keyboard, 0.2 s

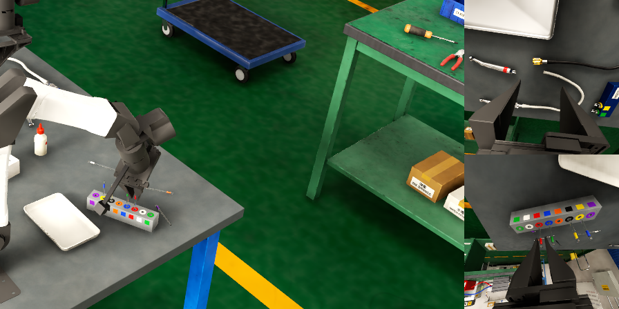R -66 1071 1280, 16 87 47, -94 -1 33, 13. L -510 1040 1743, -1 100 -5, -68 3 74, 75. Camera 1148, 9 58 81, 99 -14 0

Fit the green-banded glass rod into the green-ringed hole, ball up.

R> r23
